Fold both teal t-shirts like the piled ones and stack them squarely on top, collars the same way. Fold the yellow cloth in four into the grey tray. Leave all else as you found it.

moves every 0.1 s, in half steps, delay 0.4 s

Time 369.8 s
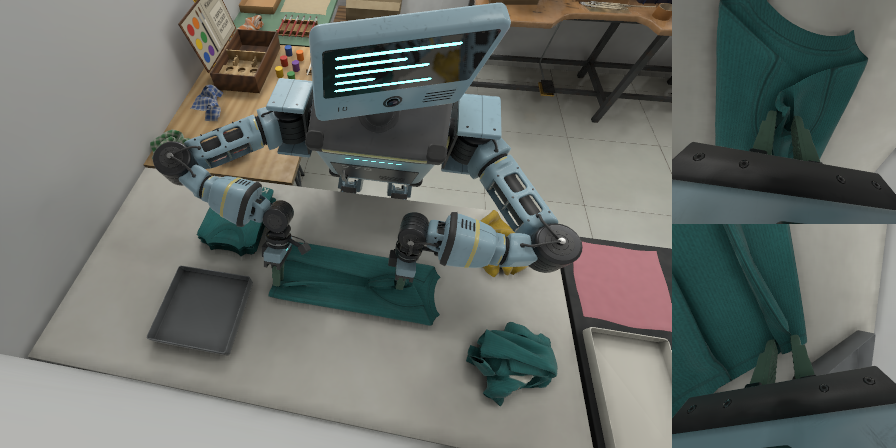C559 R451732343490585449483448416020e388665402 L539730338495596474481473405022e618673336

R505502518528500494500 L504502532520500495500
R505502522530500494500 L498500538520500495500
R505502526532500494500 L493500544520500497500
R506502530532500494500 L491502547518500497500
R506500530528500494500 L491502545516500497500
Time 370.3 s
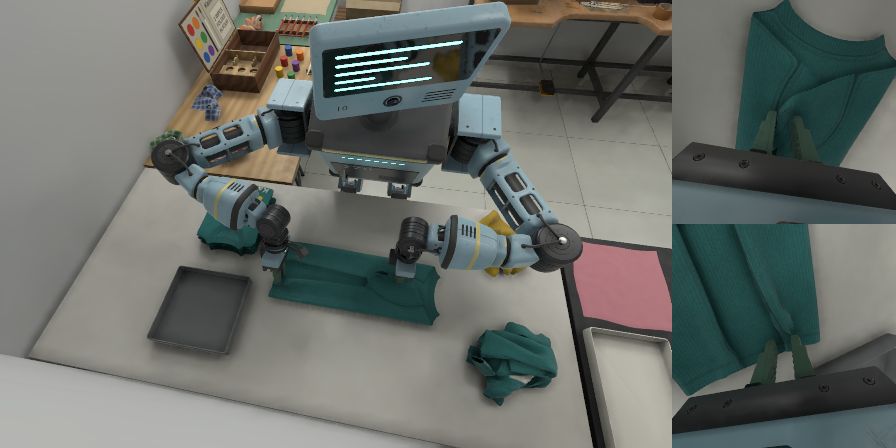C559 R452732346494595470481469407020e389662400 L541731344498600492481492402022e618673336

R506500528520500495500e504494496 L492500533512500497500
R505498524510500497503 L495496520
R505488520504500500500 L499488510502500500500
R503478518502500500504 L502478506502500500504
R503464516 L502466502
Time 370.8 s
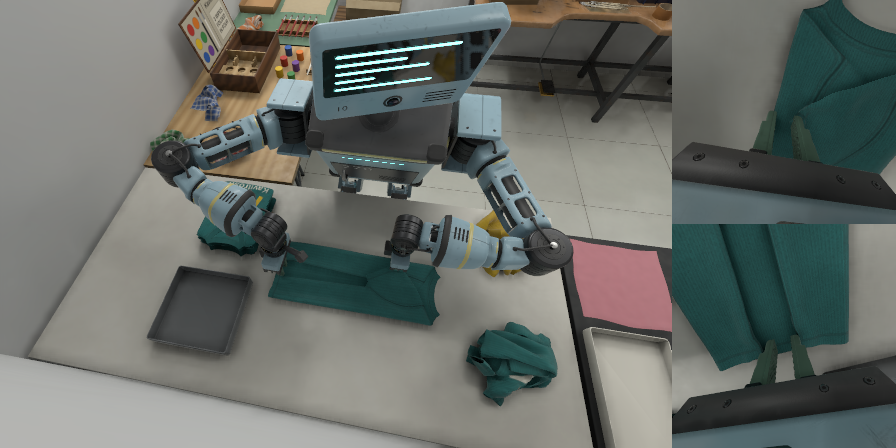C559 R453732354499600497480497402020e391661398 L539731356502600508480508402022e614675335

R503452516500500500504 L502456502
R503448514 L504452500500500500503
R503452510 L506456500500500500504
R502462506 L506466500
R500474504 L504476500
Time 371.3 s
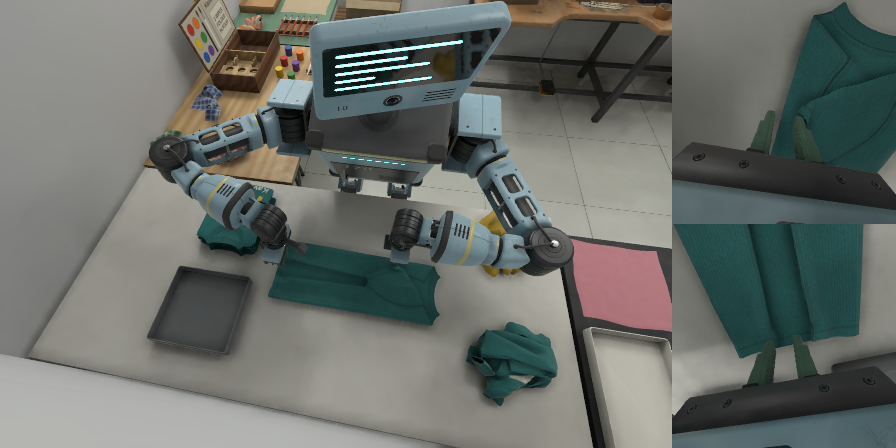C559 R454726359500600500480500402029e390658399 L539726358502599510481511402026e613673334

R500486502 L502486500
hold
hold
hold
R502500498e502494498
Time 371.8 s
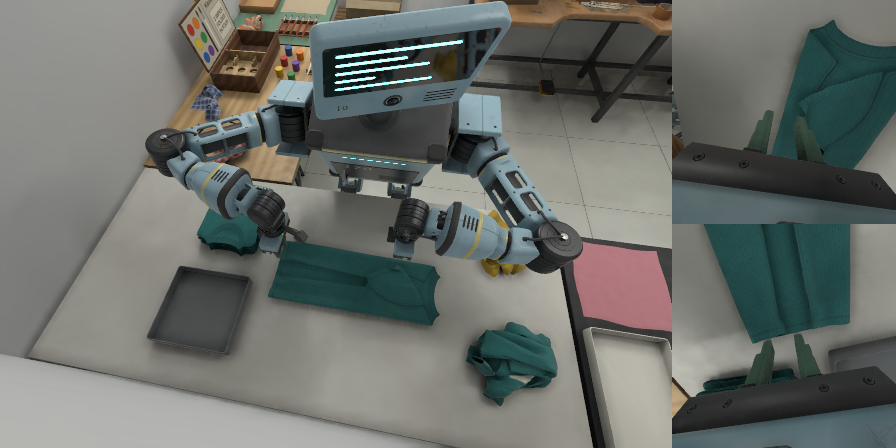C559 R455716361500600500480500402029e389654402 L540716358502599510480510402030e614667334

R506500494e508492494 Le500492500 B499499497
R511500489500498500500 B498498494
R517500487500496500500 B498496491
R521500483500494500500 B498495489
R527500476500494500500 B497494486
R531500474500494500500 B497494483
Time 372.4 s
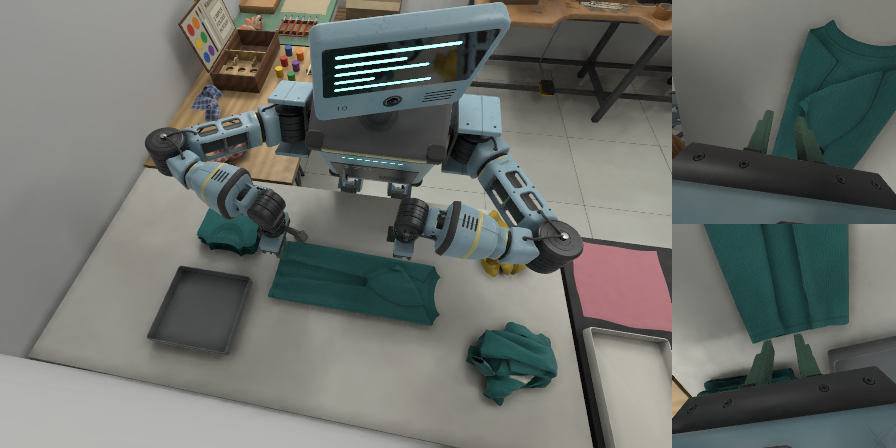C559 R455715360500600500480500402029e389653401 L539716358502599510480511403030e614667334

R537500474500492500500 L500500500 B496493481
R538500468500492500500 B496492480
R540500466500492498500e532490456 B496492479
R542500466498490498500 B496491478
R544500465498490500500 B495491477
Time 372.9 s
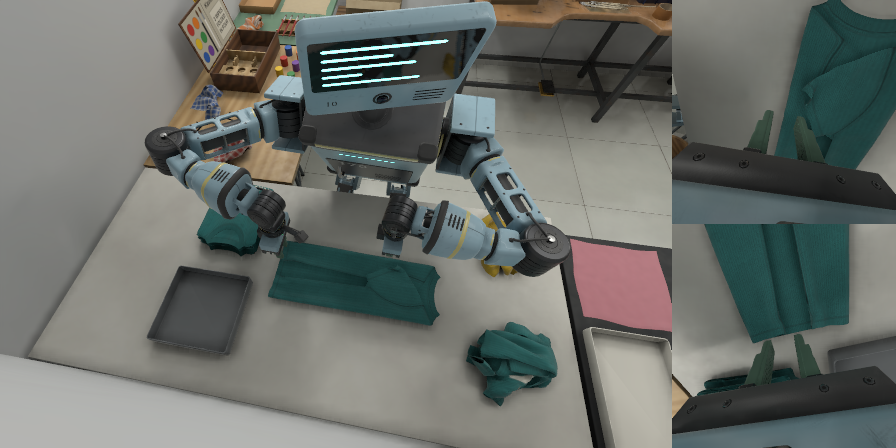C559 R455715361500600500480500402029e390652401 L532716360503599510475511404030e606666332

R542500466500490500500 B495491477
R542500468500492500500 B495491478
R542500468500492500500 B496492479
R540500468500492500500 B496492479
R536500470500492500500 B496492481
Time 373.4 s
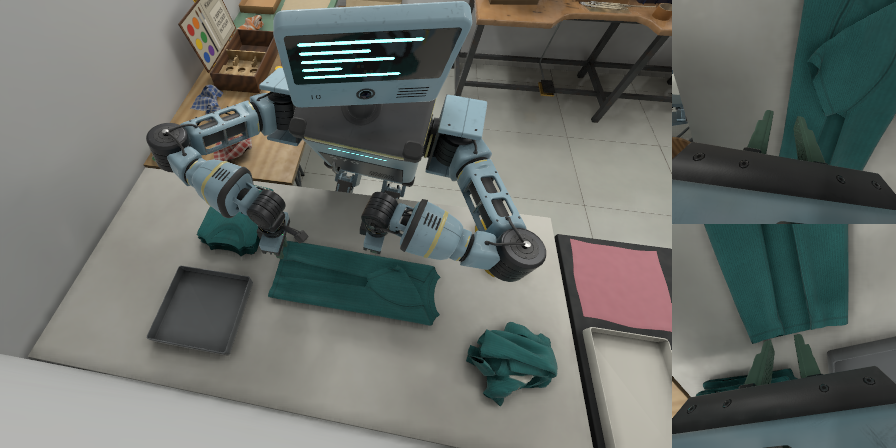C559 R455716360500600500481500402029e391651403 L521716363504599510467511406030e593666329

R531500474498492500500 B497493483
R527498478498494500500 B497494485
R525500481500496500500 B497495487
R519500485500496500500 B498496490
R513500489 B499498493
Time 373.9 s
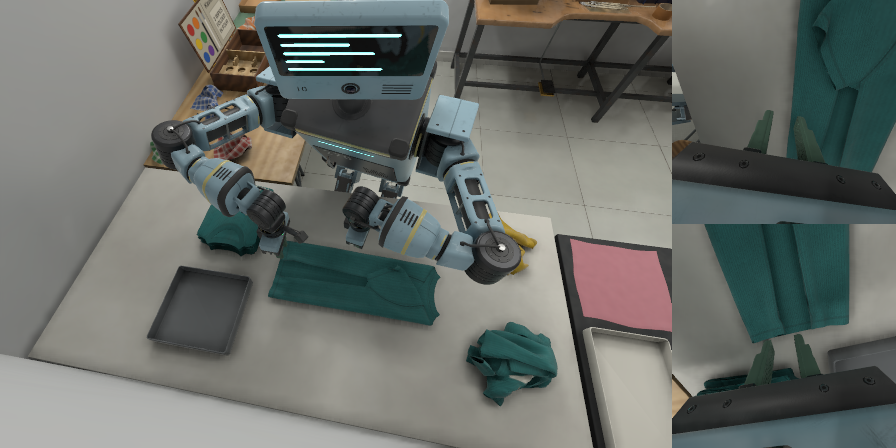C559 R455716361500600500481500402029e393651406 L511716367504599510460511409030e580666328

R508500492500498500500 B499499496
Re504494496
hold
hold
hold
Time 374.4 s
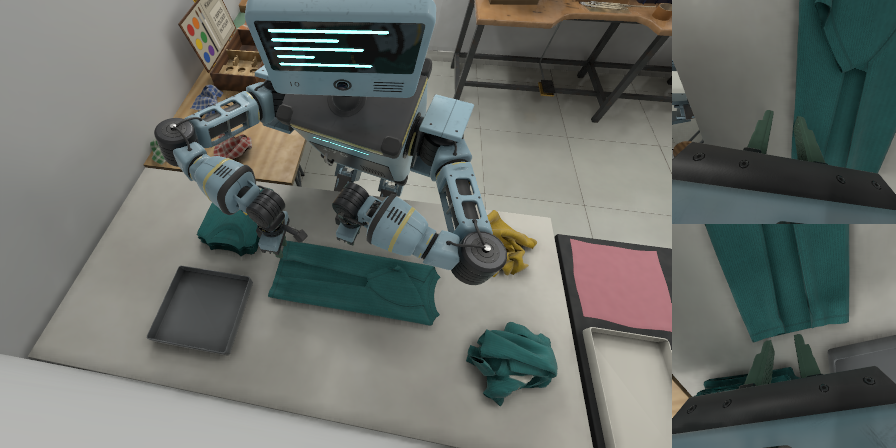C559 R455716361500600500480500402029e394651408 L506716369505599509456511411030e572666327

R500500502500506500503 L497498488500504500500
R502500506500514500504 L495496476498508502503
R503500512500522500500 L490496463496514504500
R503500514500528500500 L487496455496518504500
R503500514500530500500 L483494451496520502500
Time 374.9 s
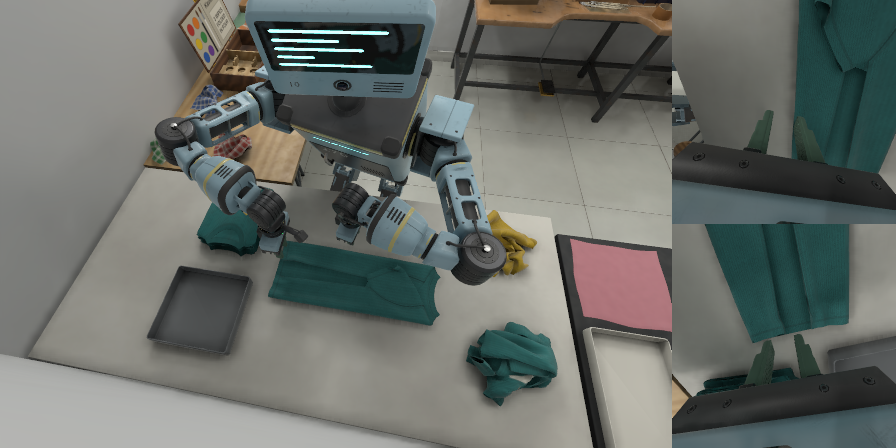C559 R455716361500600500480500402029e394651408 L506716369505599510456511411030e572666327

R505500514500530500504 L481496453496520502504
R505500512500530500500 L479496455496520504500
R503500512500530500500 L480496457496522504500
R503500512500532498500 L478496459496522504500
R503500512500532498503 L474498461496522502503
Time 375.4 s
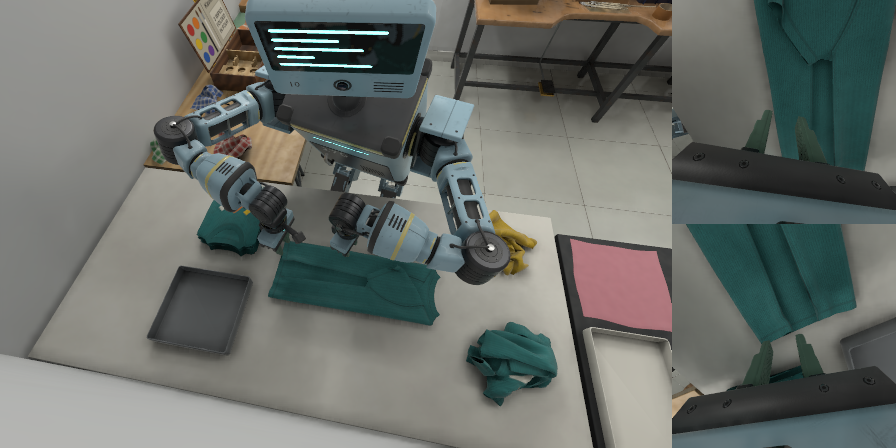C559 R456715364500600500458500409037e394650409 L503714358503600506443507418037e574666327

R503502512500530500500 L472498464496522502500e480492499
R503502512500530500500 L472498466496524502500e480490499
R503500510500530500500 L472498468496524502500
R503500510500530500500e500492502 L472500472496524502500
R503500510500530500500e500492502 L470500474498524502500
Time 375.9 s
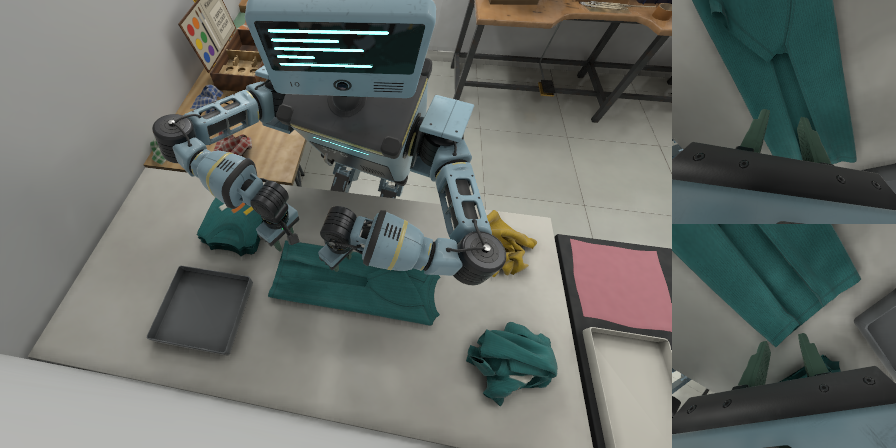C559 R457715367500600500434500425040e393650410 L497714347502600503427504432040e572666327

R502500508500530500500e500492502 L470500474498526502500
R502500508500530500500 L469500476498526502500
R502500508500530500500 L469498480498526502500
R502500508500530500500 L467498482498526500500
R500502508500530500500 L465502484498526500500
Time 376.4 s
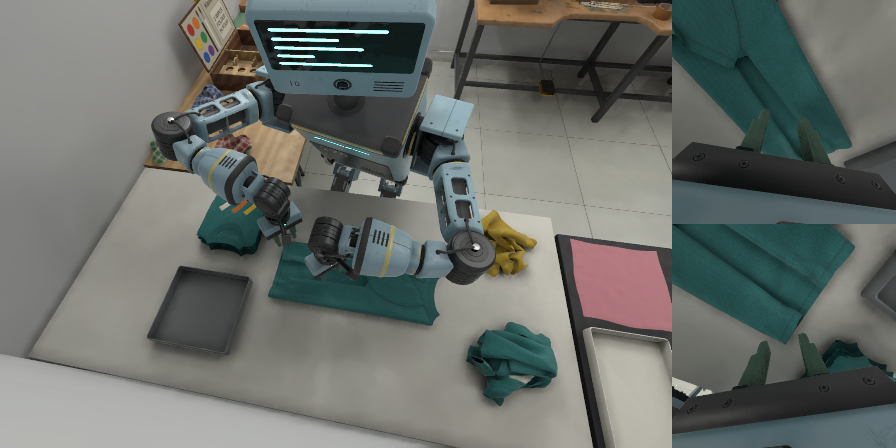C559 R458716370500600500415500447040e393648410 L489713339501600501413501450040e566664327

R500502506500530498500 L459504486498526500500
R500504506500530498500 L453508489500528500500
R502506506500530500500 L445510491500530500500
R502508506500530500500 L440512493498530502500e445498511
R502508506500530500500 L434514496498530502500e439500515
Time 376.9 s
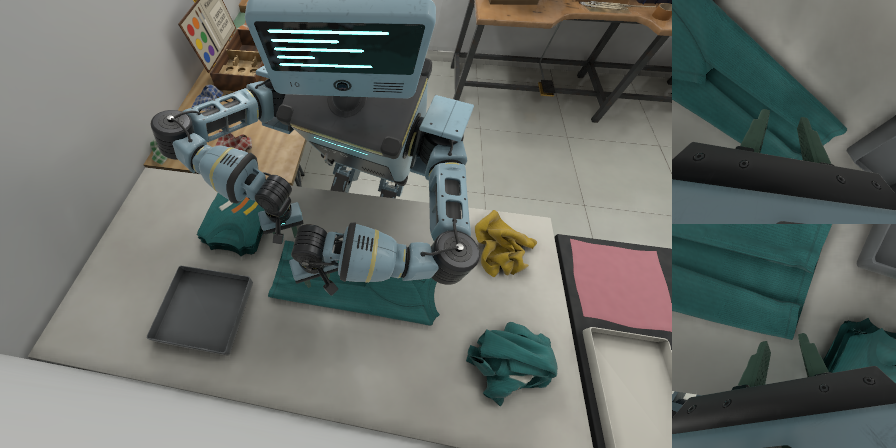C559 R458716372500600500404500474040e393647411 L479713334500600500404500473040e558665328

R500510504500530500500 L432514498500530502500e435502518
R500510502500528500500 L436516502500528500500
R500508502500524500500 L444512501498524500500
R500504502498518500500e500490502 L456508502498520502500
R500504502500512500500 L470508502500514502500
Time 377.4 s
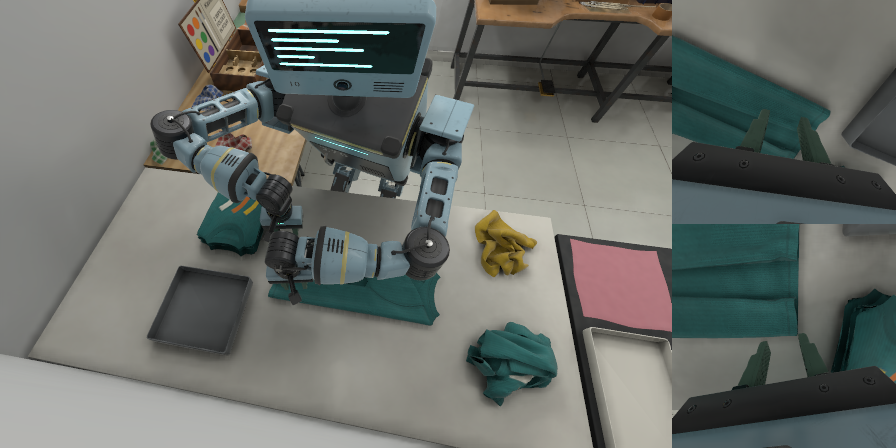C559 R459718373500600500400500502040e392648411 L463716333500600500400500501040e543665331

L484504501
R500502500
hold
hold
R502510500500500500503 L500508504498500500503
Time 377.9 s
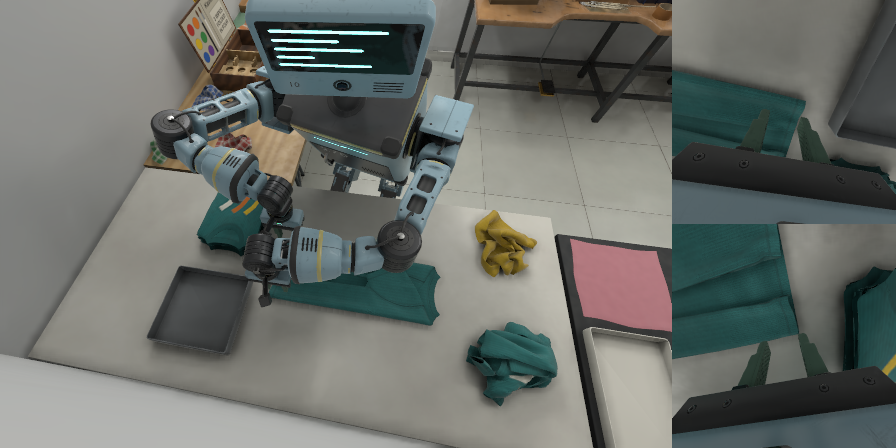C559 R459719374500600500402500520040e392647411 L451719333500600501402500520040e530666336

R502522500500500500504 L500520508500500500504
R504536500 L503534512
R502544498 L503542510500500500500
R502542500 L500544506
R500536500 L500538502
R500528500 L500528502
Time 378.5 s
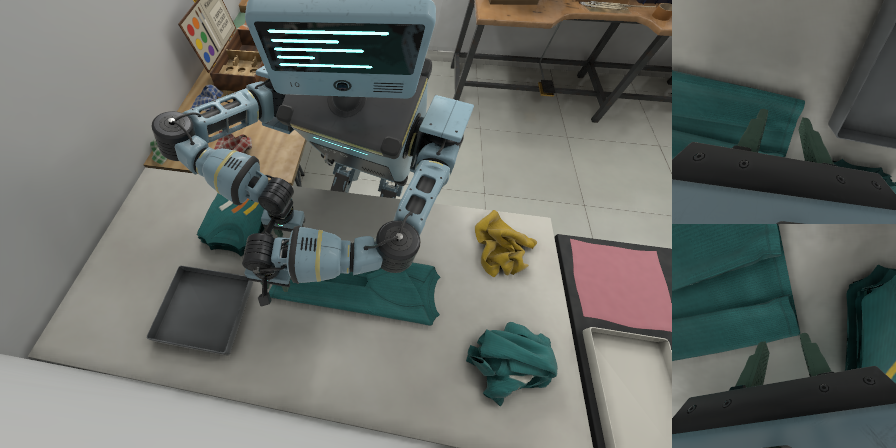C559 R459722374500600500402500520044e393649410 L451721334500600500402500520044e529667336

R500520500 L500520500
R500512500 L500512500
R500508500 L500508500
R500508500 L500508500
R500510500 L500510500
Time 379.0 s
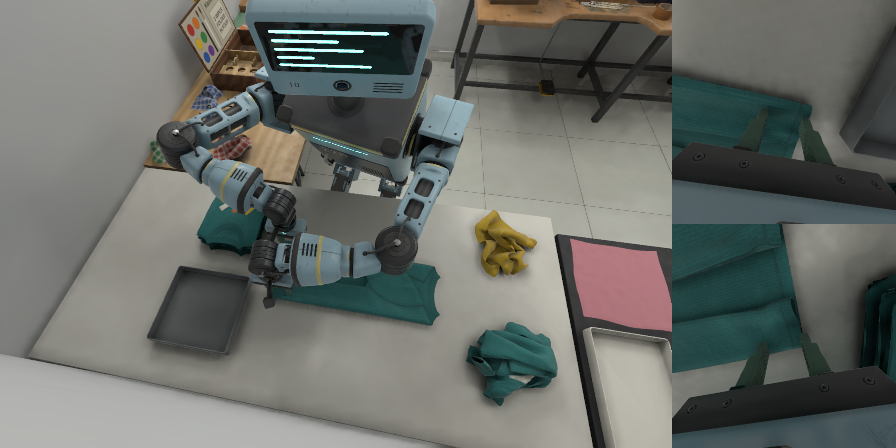C559 R459732374500600501402500520044e393655408 L452731336500600500402500520044e529673336

R500510500 L500510500
R500508500 L500510500
R500508500 L500510500
R500508500500500500494 L502510500500500500494
R504508500 L506510500
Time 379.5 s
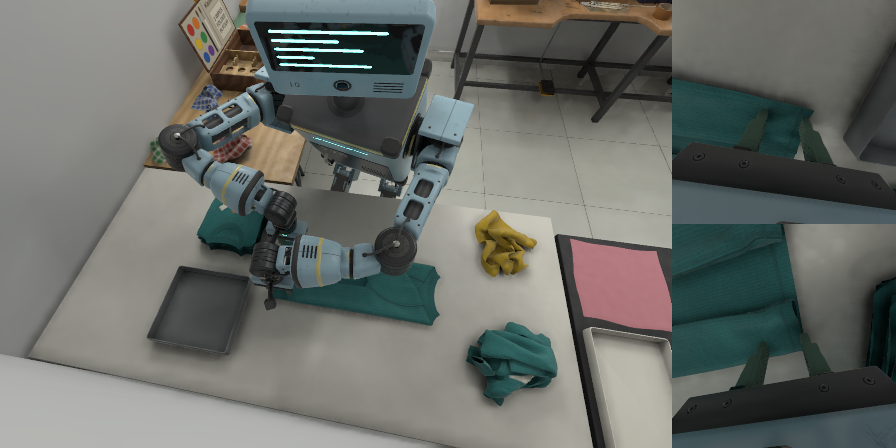C559 R459735374500600500402500520044e393657408 L451734336500600500402500520044e529675337

R508508498500500500493 L510510497500500498494
R510508497 L510510497
R508508498500500500495 L510510497502500500495
R506508500 L510510497
R506508500502500500494 L508510498500500498494
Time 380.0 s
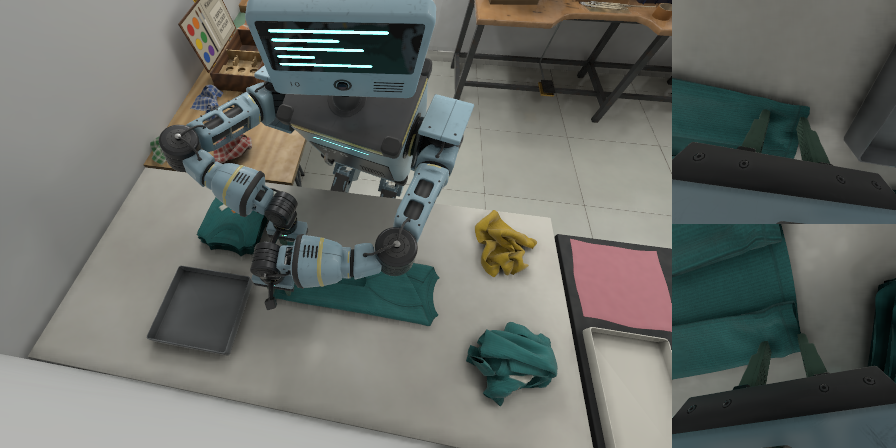C559 R460735374500600500402500520038e394657408 L452734336499600500402499520038e530675336

R506508500 L508510498500500498500
R506508498500500498494 L508510498500500498494
R508508498 L510510497
R506508500500500500494 L510510497500500498494e506496498
R506508500 L510510497
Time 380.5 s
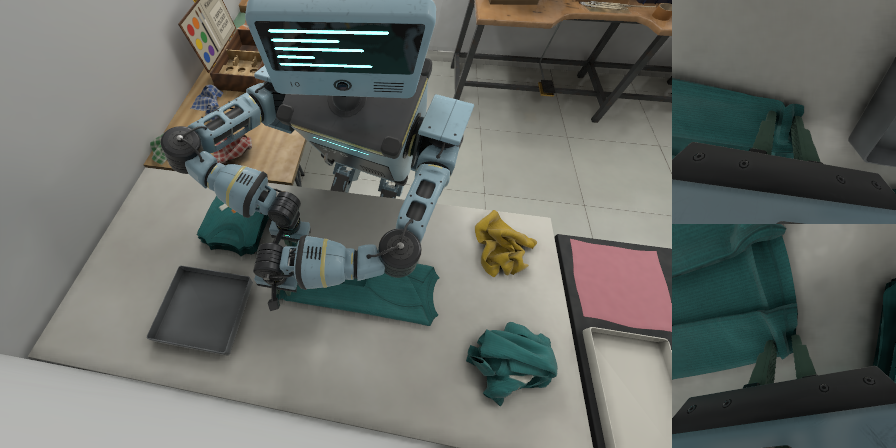C559 R462735373499600500402499520022e395657406 L454734335499600500402499520022e532675336

R506508500502500500494 L508510498502500500494
R504508500502500500494 L506510498502500500494
hold
hold
hold
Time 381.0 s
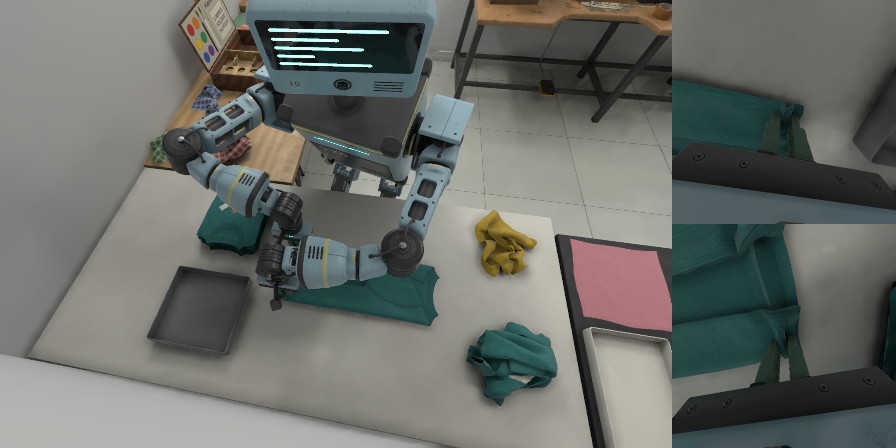C559 R463735373500600499402500520013e396657405 L455734335500600499402500520012e533674335

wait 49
R502496500 L504498500
R504480500 L506484500
R508460498 L510464497
R512444497e502462502 L512446497
R516440497 L516442497
R522442497 L518442497
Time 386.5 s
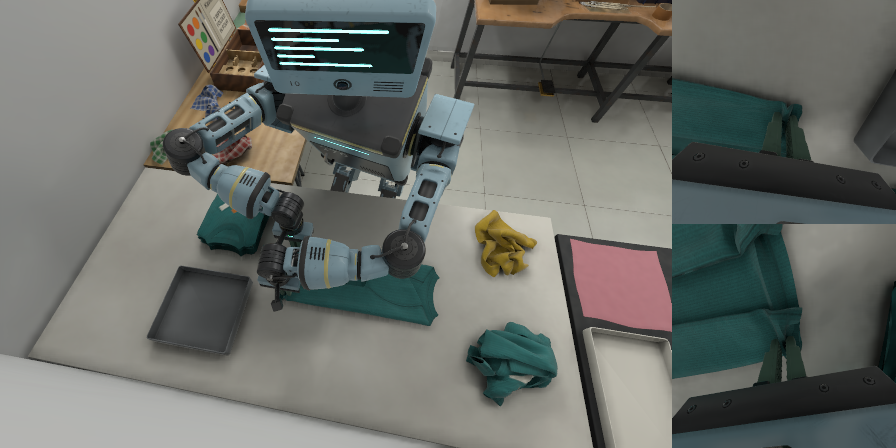C559 R464735373499600500402499520008e397657405 L456734335499600500402499520008e534674335

R526444495 L524444495
R528446494 L528446494
R534448494500500498500 L534450494e529468490
R536454494 L536452494
R540456492 L540456494
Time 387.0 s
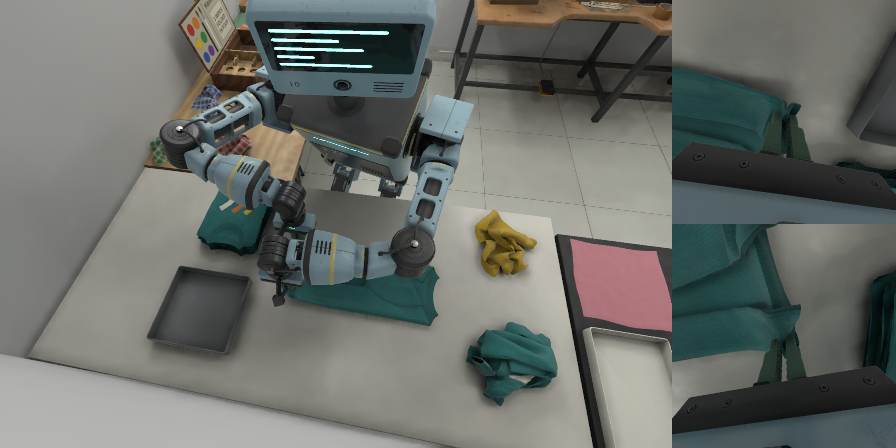C559 R467721372500600500402499519008e399649404 L459721334500600500402500520008e538668332

R544460492 L544462494
R544466492 L544468492
R540474494 L538472492
R532482494 L530480494
R522488495 L522488497
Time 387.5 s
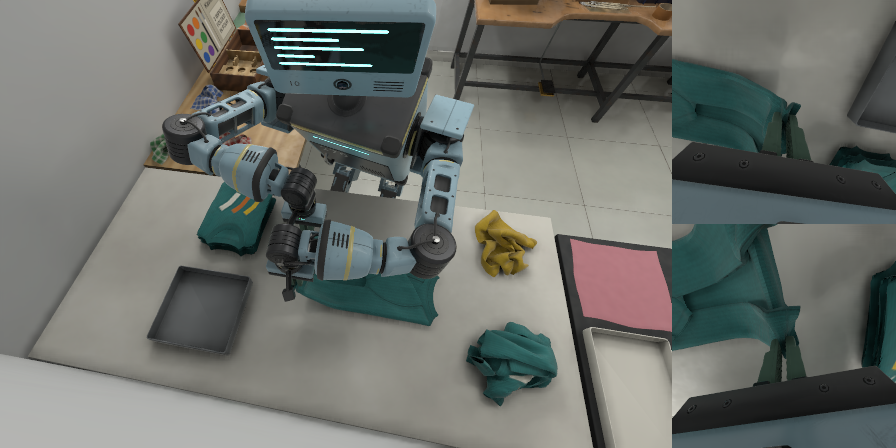C559 R476707370500600500402500520008e405642401 L468707332499600500402499520008e546660330

R510494497 L512496497
R504498500
hold
hold
hold
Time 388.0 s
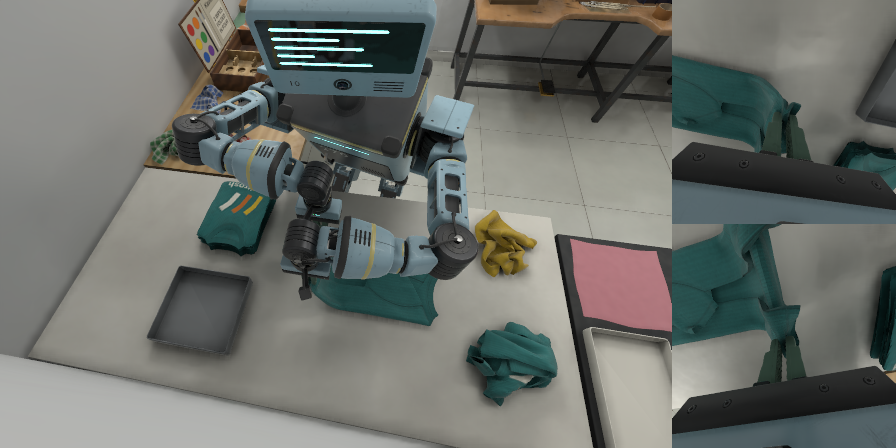C559 R486701369500600500402500520008e414638397 L478701331499600500402499520008e555658328

B500502500
B499506500
B497512500
B495518500
B494523500
B493527500
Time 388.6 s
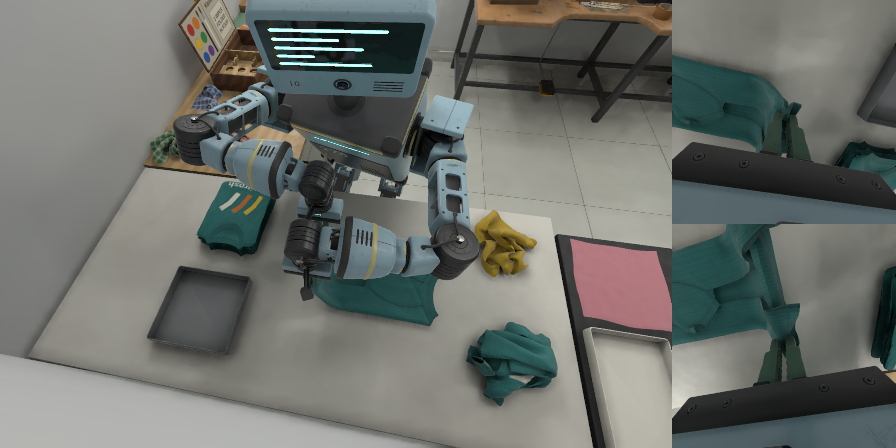C559 R486701368500600500402500520008e414638396 L478701330500600500402500520008e556658328

B492531501
B492533501
B492535500
B491536500
B491535500
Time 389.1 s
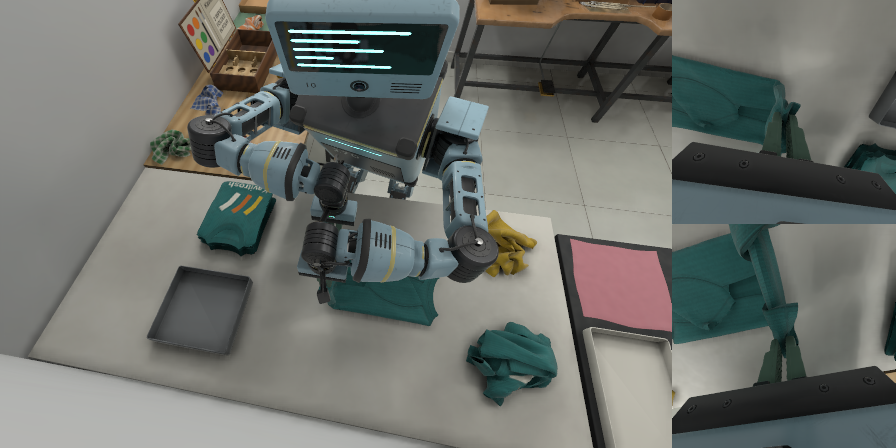C559 R496701366500600500402500520008e424638394 L489701328500600500402500520008e566658326

B492533500
B492531500
L498500500 B493528501
B494524501
B495519500
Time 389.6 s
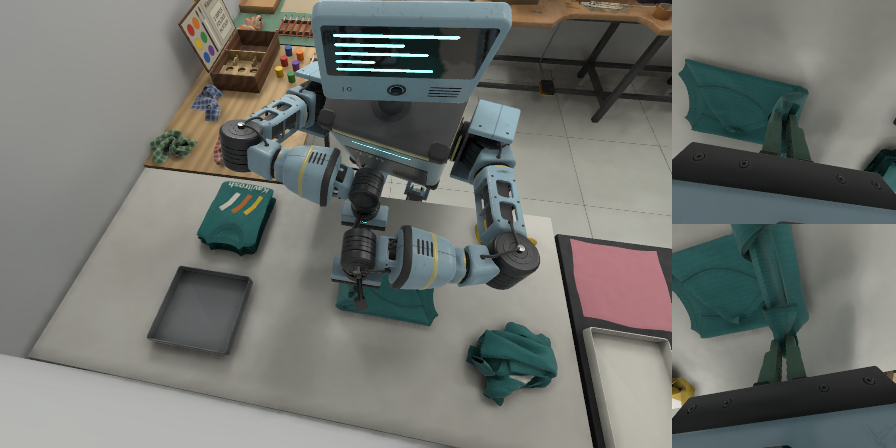C559 R516701362500600500402500519008e444638390 L508701324500600500402500520008e585658322

B497514500
B498508500
hold
hold
hold
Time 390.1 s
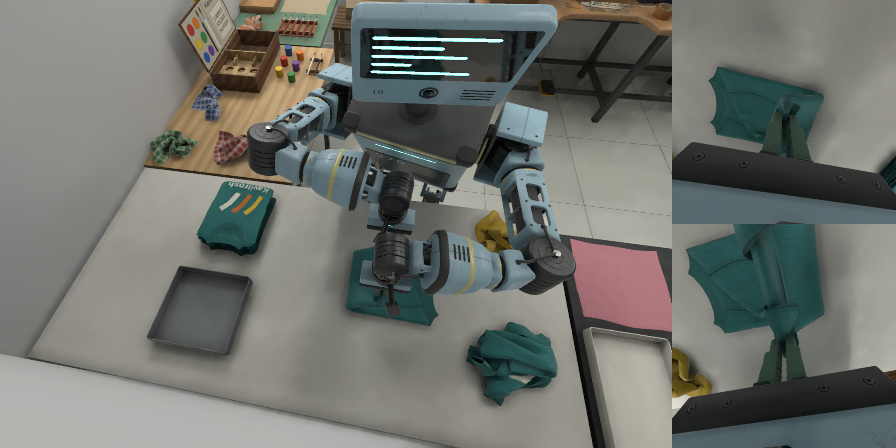C559 R531701359500600500402500519008e458638387 L523701321499600500402499520008e600658319

Re496518496
Re495540490
Re495550488
Re497554488
R500502500e501554488 Le500504500
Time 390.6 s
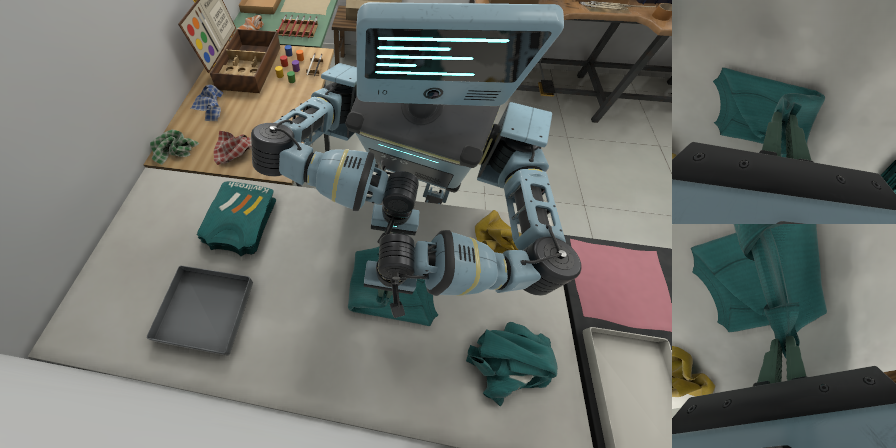C559 R532701359500600500402500519008e460638387 L524701321500600500402500520008e602658318

R508510500500500502500e511540487 L508506498500500502500
R518514497500500506500 L518512495500500504500
R530524492503500510500 L532526494502500508500
R539532490503500510500 L540532492503500510500
R541540490503500510500 L541538490503500510500
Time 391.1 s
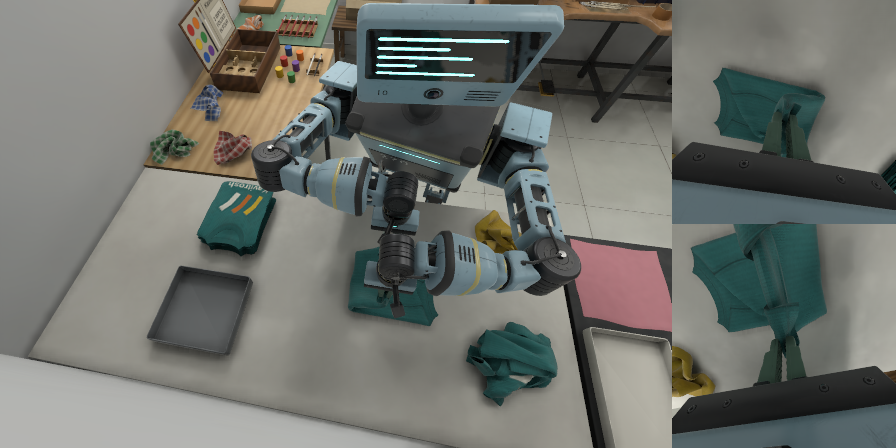C559 R532701359500600500402500519008e459651384 L525701321500600500402500520008e602658318

R540542492501500510500 L540540492503500512500
R538542492501500510500 L538542492503500510500e560522505
R536544492503500510500 L538544494503500510500
R534546492503500510500 L536546494501500510500
R532548494500500508500 L532546494500500508500
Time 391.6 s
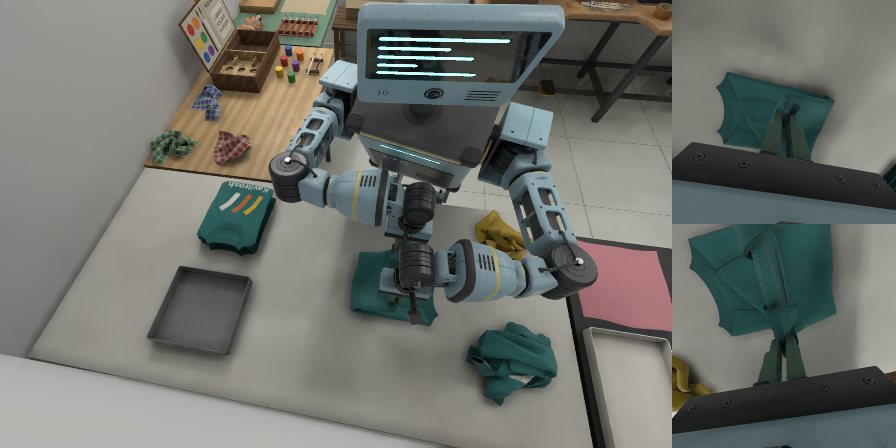C559 R541708357493600502402493519008e470654378 L533708318493600502402493520008e614664318

R528544494500500508500 L528544494502500508500
R524540495500500506500e540528494 L524540495502500506500
R518532497500500504500e528534496 L518532497500500504500
R512524497e516532499 L512524497500500504500
R506514500500500502500e510520499 L506514500
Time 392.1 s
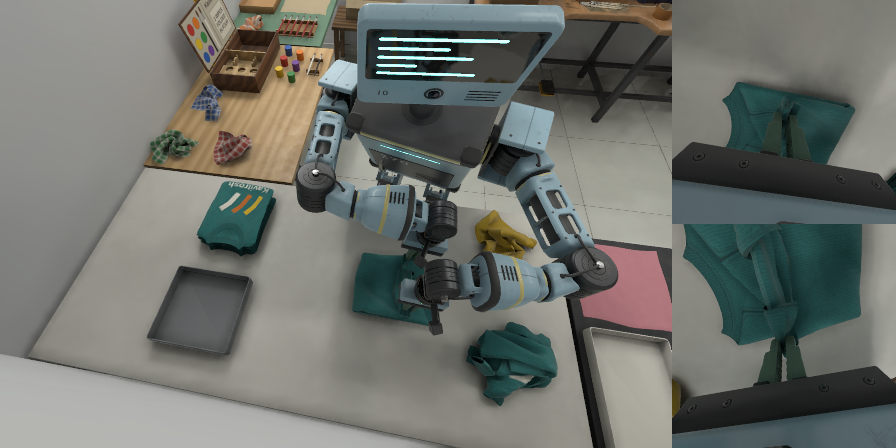C559 R550720355484599504403483519008e485660374 L542720316484599503403483519008e629671320

hold
hold
hold
R498500500 L498500500
R496500500500500500507 L496500500500500500507
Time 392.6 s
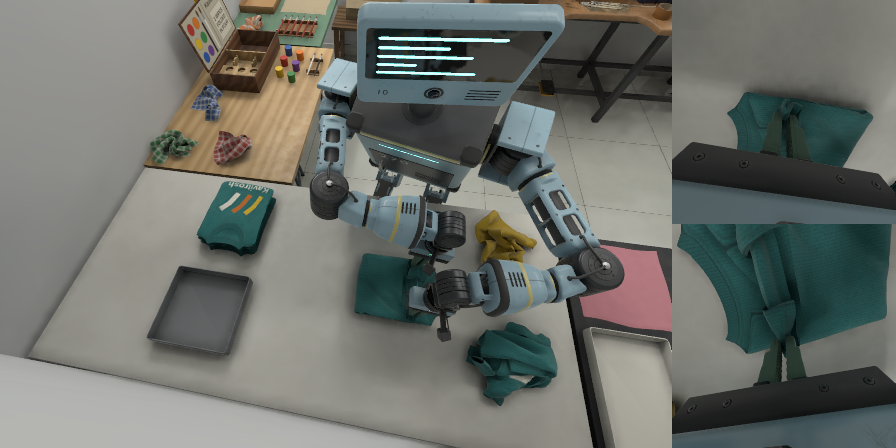C559 R555728354480598504404479519008e491667373 L547728315480598504404479519008e635675322

R494502500 L494502500
R492502500500500500509 L492502500500500500509
R492502500 L492502502
R492502502500500500503 L492502502500500500504
hold
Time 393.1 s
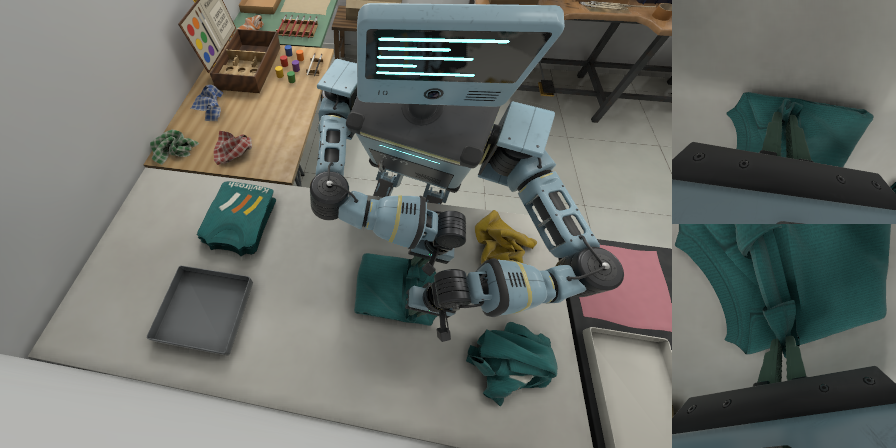C559 R554728354480598504404479519014e491667373 L546728316480598504404479519013e635675321

R498502500500500498500 L498502500500500498500
R504502498497500488500 L504502498497500488500
R510504497495500478500 L512504497495500478500
R516504497495500474500 L516504497495500474500
R522504497497500474500 L522504497495500474500
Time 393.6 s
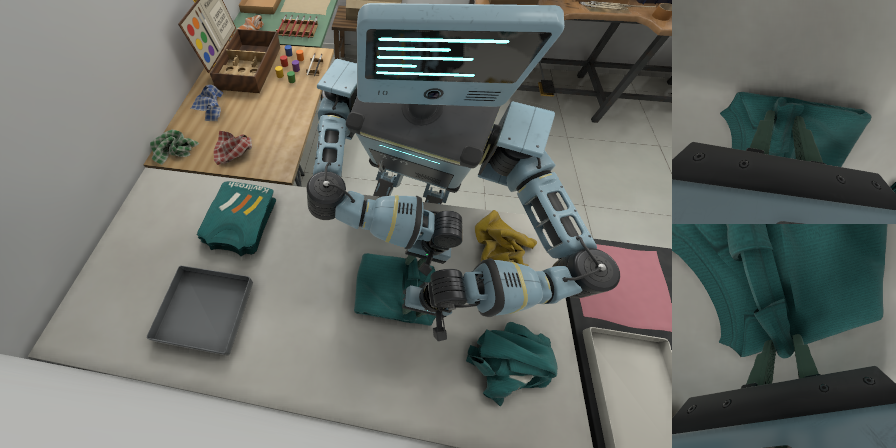C559 R552728354480598504404479519026e489667373 L545728316480598504404479519026e633676321

R528504494497500478500 L528504494497500478500
R532504492495500480500 L532504492497500480500
R536504492495498482500 L536504492497500482500e498484498
R540504492497500482500 L540504494497500482500e506486500
R546504491497500484500 L546502491497500484500
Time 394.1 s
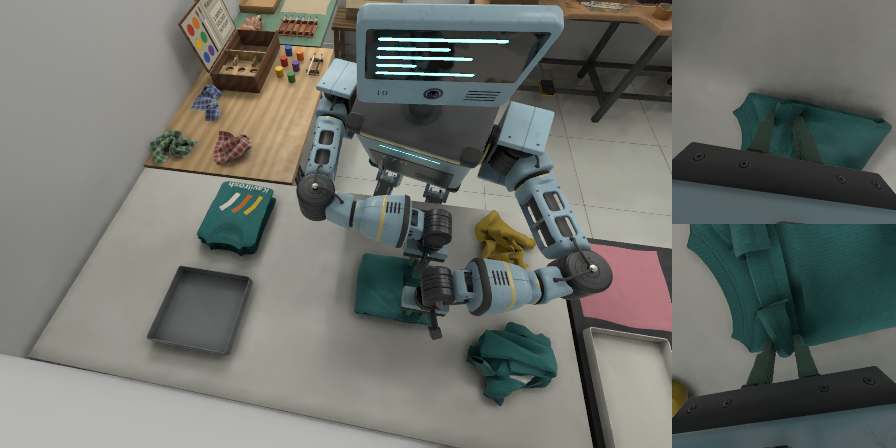C559 R556729354497600501402497519026e482670375 L548729315497600500402497520026e627674319

R548500491497500488503 L548498491497500488503
R532482494 L532482494
R510462499500500500505 L510464499500500500507
R494446502500500502500 L494448502500500502500
R488440503500500504504 L486440501500500504504
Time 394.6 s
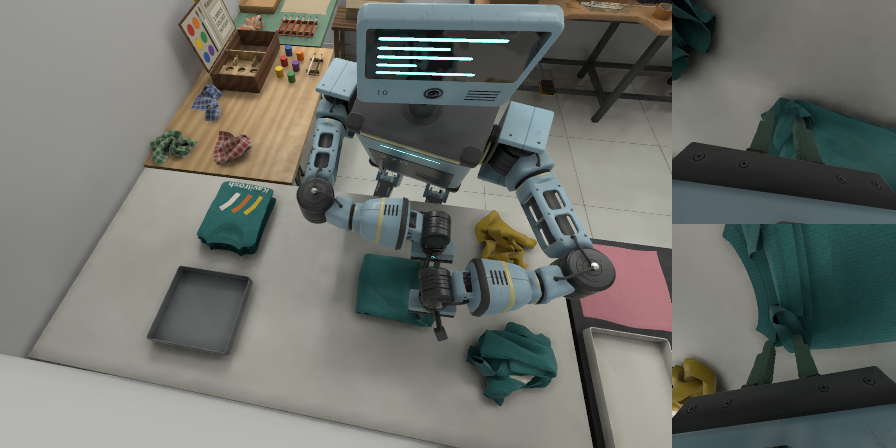C559 R566730351514599497403514519026e484675375 L558730313514599497403514519026e628671319

R482452503502500506500 L480452503502500506500
R474468505502500508504 L472468506502500508504
R458480508502500508500 L460480508502500508500
R445482511502500508504 L444482509502500508504e459490492
R431486512501500510500 L429486512502500508500e445490491
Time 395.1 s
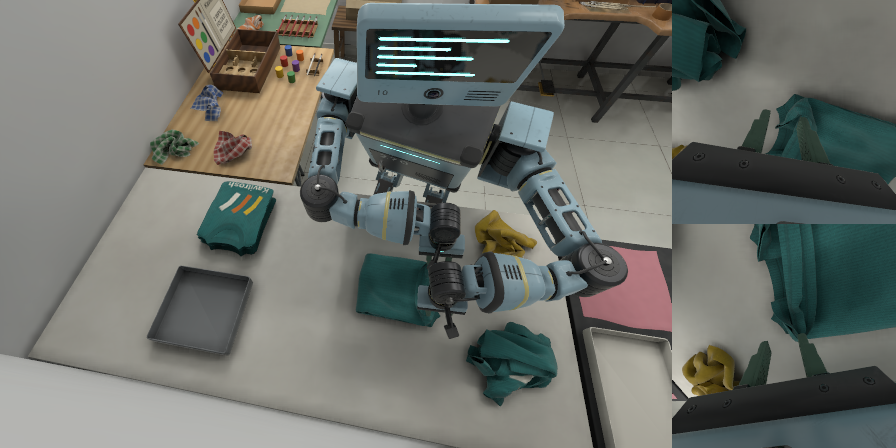C559 R568719351515599497403515519038e486670374 L561719313515599497403515519038e630667320

R421488515501500510503 L421490515501500510503
R419492517502500508500 L419492517501500510500
R423496516502500508500 L423496514500500508500
R437498514502500508500 L437498512500500506500
R454498509502500506500 L456500508500500504500
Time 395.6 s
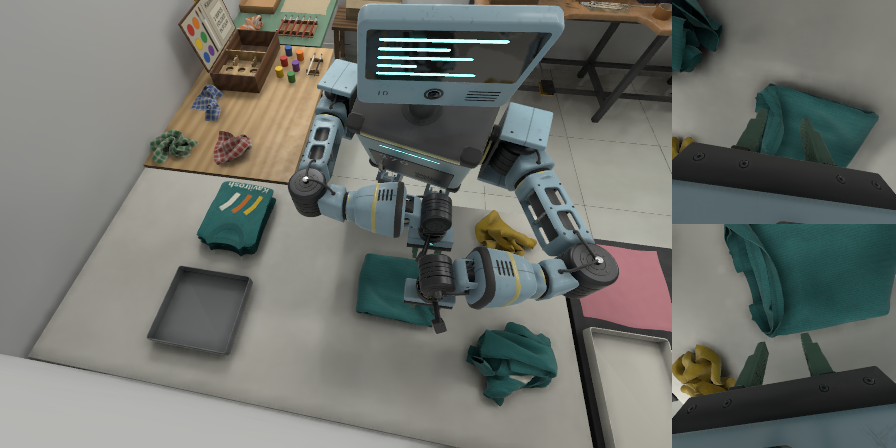C559 R556713353507600498402507519046e478665375 L548713315507600499402507520046e622664318

R478500503 L478500503500500504500
R494500500
hold
hold
hold
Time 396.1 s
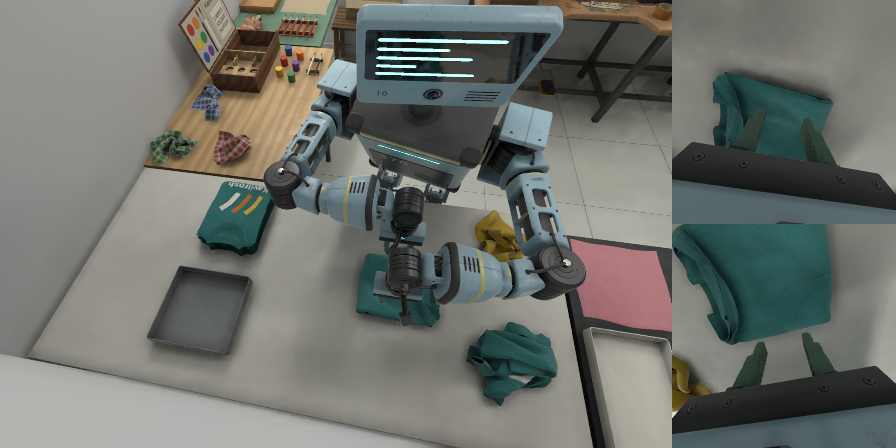C559 R538712357501600500402501519049e464663380 L530712319501600500402501520049e607665318

hold
hold
hold
R502500500
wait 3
R516500495 L516500497
